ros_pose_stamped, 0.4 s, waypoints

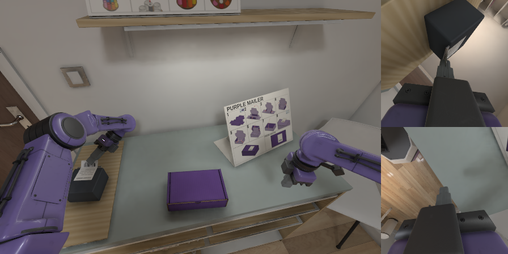R 503 -247 945, 3 0 -100, 99 10 3, 0. L 430 535 922, -75 46 -48, -61 -18 77, 0. Base. Head 14 41. Camera 129 17 1467, 74 19 -65, 24 -97 0
right_pose: {position: {x: 0.5035, y: -0.2469, z: 0.9447}, orientation: {x: 0.670, y: 0.742, z: 0.012, w: 0.010}}
right_gripper: {position: 0.0000}
left_pose: {position: {x: 0.4305, y: 0.5346, z: 0.9222}, orientation: {x: 0.591, y: -0.625, z: -0.492, w: 0.135}}
left_gripper: {position: 0.0004}
base: {forward: 0.0000, left: 0.0000, turn_left: 0.000}
head: {pan: 0.247, tilt: 0.707}

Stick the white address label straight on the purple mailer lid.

right_pose: {position: {x: 0.5055, y: -0.2451, z: 0.9443}, orientation: {x: 0.670, y: 0.742, z: 0.010, w: 0.010}}
left_pose: {position: {x: 0.4439, y: 0.5390, z: 0.9338}, orientation: {x: 0.598, y: -0.627, z: -0.482, w: 0.128}}
left_gripper: {position: 0.0000}
base: {forward: 0.0001, left: 0.0000, turn_left: 0.000}
